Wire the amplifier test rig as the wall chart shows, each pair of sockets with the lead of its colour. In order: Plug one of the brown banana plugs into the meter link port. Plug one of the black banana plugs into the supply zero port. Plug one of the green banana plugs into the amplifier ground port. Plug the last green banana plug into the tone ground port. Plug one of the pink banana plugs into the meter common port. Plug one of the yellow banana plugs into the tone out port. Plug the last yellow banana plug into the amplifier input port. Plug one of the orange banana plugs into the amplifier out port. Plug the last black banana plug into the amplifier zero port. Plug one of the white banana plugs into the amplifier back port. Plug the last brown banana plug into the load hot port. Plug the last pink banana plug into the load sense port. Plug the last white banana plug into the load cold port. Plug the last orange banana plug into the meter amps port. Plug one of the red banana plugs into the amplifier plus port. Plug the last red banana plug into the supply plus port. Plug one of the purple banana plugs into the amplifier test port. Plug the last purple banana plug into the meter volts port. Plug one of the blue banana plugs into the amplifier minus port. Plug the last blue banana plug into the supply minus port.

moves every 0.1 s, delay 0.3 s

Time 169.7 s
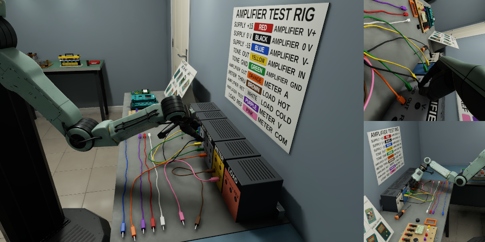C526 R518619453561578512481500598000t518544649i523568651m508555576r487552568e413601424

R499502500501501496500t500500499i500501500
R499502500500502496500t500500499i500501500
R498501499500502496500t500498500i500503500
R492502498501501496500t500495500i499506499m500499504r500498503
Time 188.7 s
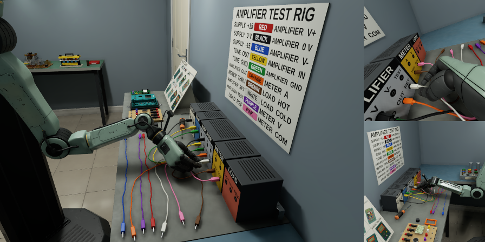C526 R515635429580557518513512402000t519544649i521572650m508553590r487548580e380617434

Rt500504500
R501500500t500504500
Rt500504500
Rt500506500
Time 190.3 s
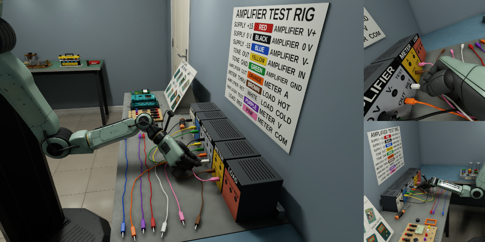C526 R516635430581557517512512401000t520554648i522567649m508552580r487549572e381617435

R513500502m500501498r500501498
R512500504m500501499r499502499
R512500505t504526488i505474489
Rt506519491i504478491r500501500
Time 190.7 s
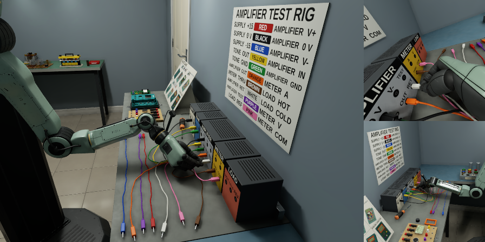C526 R517635430580557516512512401000t520554648i522567649m508553577r487550568e382616435

Rt505514494i503483493m500500502r500500501
Rt505509497i502488496m500499503r500499502
Rt504504499i501493498m500499504r500498504
Rt504501500i500496499m500499504r500498504
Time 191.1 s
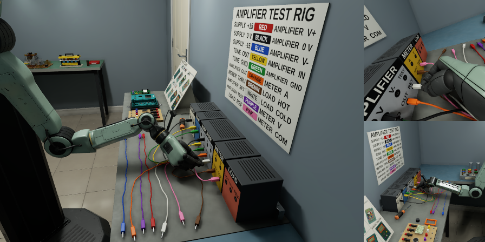C526 R518635430580557516512512401000t516556646i522568649m508554576r486552567e383616435

R507501503t505499501r500499504
R503500501t505492502i500500499m500500503r500499505
R501500500t505485502i500504500r500499506
R500500499t504486501i499506501m500498506r500499506
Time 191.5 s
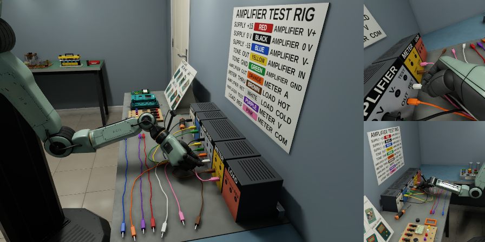C526 R518634430580557516511512401000t515556646i522569650m508553580r486550572e383616435

Rt503488500i499506501
R498500500m500499504
R497494498500498502500t500498500i500501500m500501502
R495483494498495506500m500501502
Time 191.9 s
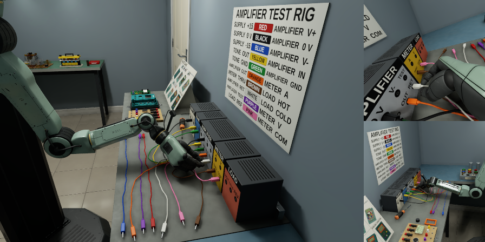C526 R518634430581557517512512401003t519541649i521573650m508551585r486548579e382616435

R495476490496492510500
R496474487495490512500m500501501
R497476484493490512500
R498479483492490512500
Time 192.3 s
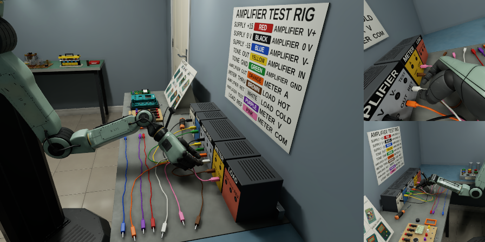C526 R516630428576562520517511402008t520537649i521575650m508552589r486548580e382616434

R499482482492490513500
R500484481491490513500
R501487480491490512500
R501489480490490512500
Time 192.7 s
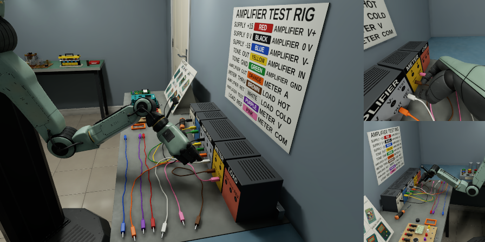C526 R514621422560577523530505405008t519537649i521575650m508552589r486548580e388614432

R501491479490491512500
R502492479490491511500
R502494479490490511500
R502496478489491511500
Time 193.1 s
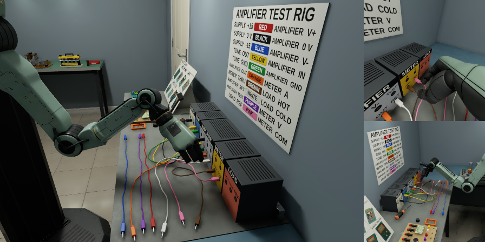C526 R514616414543588520543499410008t519537649i521575650m508553589r486548580e397610429

R502497478489491511500
R502498478489491511500
R501500478489491510500
R501501479489491510500
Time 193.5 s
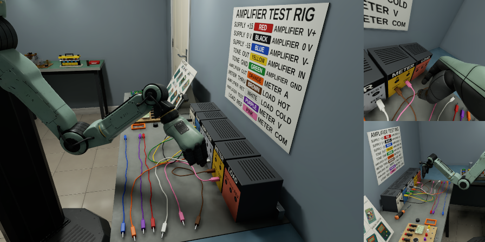C526 R514614403523597508557494418008t519537649i521575650m508553589r486548580e405606426

R501503478488491510500
R502504478488491509500
R502507479488491509500
R501508479488491509500
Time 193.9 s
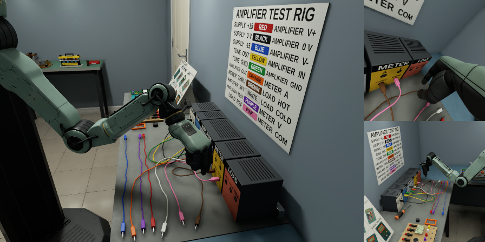C526 R513614394508600496568491427008t519537649i521575650m508553589r486548580e411602423

R500509480487491509500
R500510481487491508500
R500513482487491508500
R500516483487490508500
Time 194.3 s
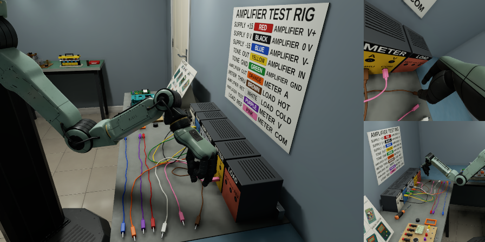C526 R514617382494597475580490441008t519537649i521575650m508553589r486548580e413601421

R500517486487490507500
R500519489486491506500
R499520493488492504500
R499516497491494503500
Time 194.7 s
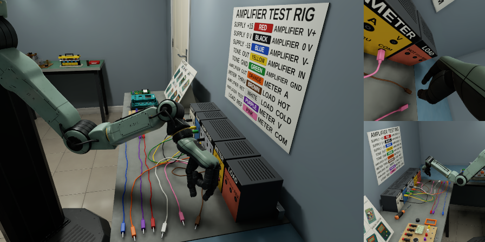C526 R513622374488590458588490454008t519537649i521575650m508553589r486548580e412601420

R499510499494496501500
R500505500497498500500
hold
hold
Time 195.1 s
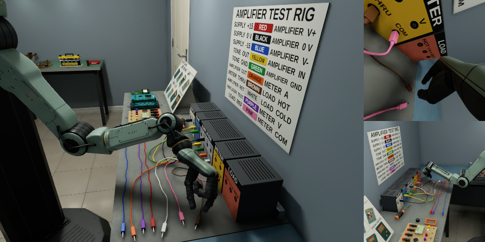C526 R513630370487579440594490467008t519537649i521575650m508553589r486548580e408604421

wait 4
R500510500
R500519500
R499520500
R500516500
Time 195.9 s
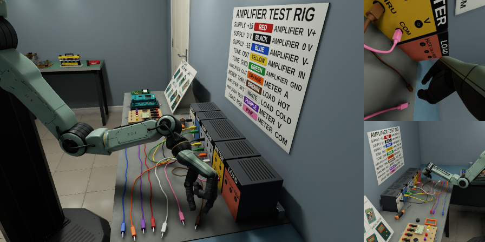C526 R513631370488578439594489468008t519537649i521575650m508553589r486548580e407605422

R500514500
R500512500
R500507500
hold
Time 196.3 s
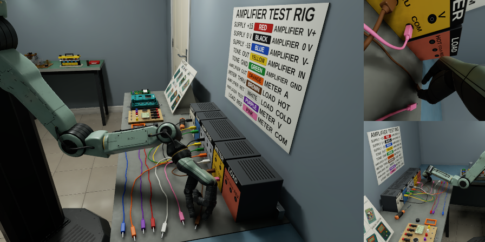C526 R513638370488578439594490468008t519537649i521575650m508553589r486548580e406606422

hold
Rt503501501i500498500
Rt502504500i500495500
hold
Rt502506500i500495500
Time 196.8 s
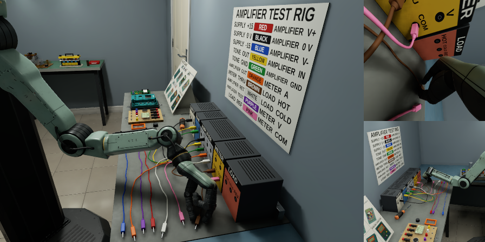C526 R513641370488578439594490468007t517537648i521575650m508553589r486548580e405606422

Ri501495500
Rt503505500i501495500
Rt503504499i501497499
Rt504511496i502490496m500500498r500500498
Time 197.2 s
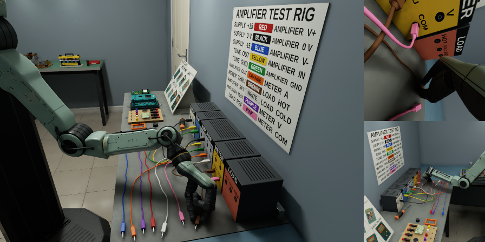C526 R513641370488578439594490468002t517540649i521570650m508553589r486548580e405606422

Rt504518494i502484493m500500496r500500496
Rt505520493i503482493
Rm500500496r500500496
Rm500500496r500500497
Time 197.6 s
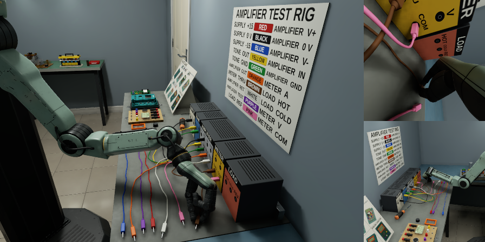C526 R513641370488578439594490468000t517541649i522568650m508553589r486548579e405606422

Rm500500496r500501497
R500502500m500500496r500501497
hold
R500500500m500500496r500501497
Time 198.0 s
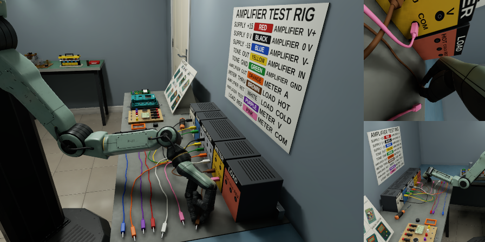C526 R513641370488578439594489468000t517543648i523567650m508553583r486548574e405606422

R499489501500497501500
R498477502500493501500m500501497r500501497
R495476502499488500500t504512497i501488496m500501498
R493483503499484500500t504511497i501490496r500501498
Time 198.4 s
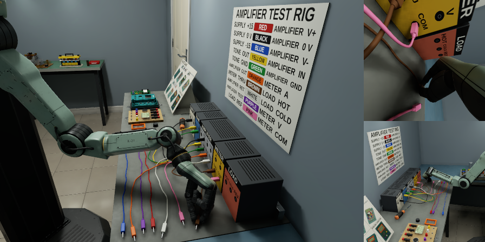C526 R513641370488578439594490469000t517543648i523567650m508553578r486550570e405606422

R493489504499482501500t504513497i501488496r500501499
R493490503499482501500t504515496i502486495
R493492503499482501500t504517494i502484494
R493492503499481500500t504518494i502482493
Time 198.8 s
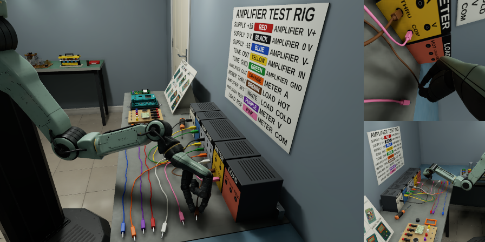C526 R512632371501577437599490488000t518542648i523568650m508554576r486551568e400609421

R493492503499481500500
R494492502499482501500
R494493502499482501500
R495493503499481501500
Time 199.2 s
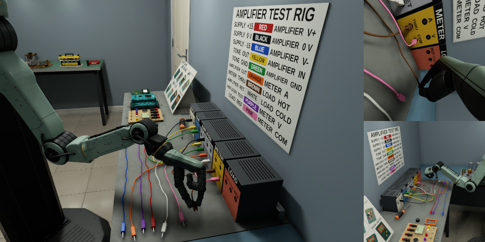C526 R509628373518576438598491517000t518543648i522568650m508554576r486551567e392612419

R496494503499481501500
R496494503499482500500
R497494503499482500500
R498495503499482501500
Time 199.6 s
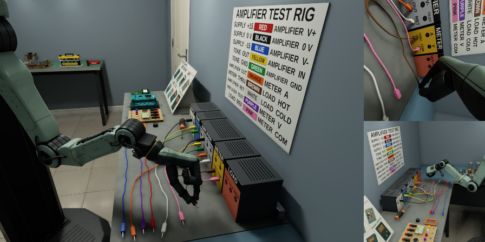C526 R508625374532575443591492541000t517543648i522568650m508554576r486552567e388614417

R499496504499482501500
R499496504499481500500
R500496504499481500500
R502497504499482500500
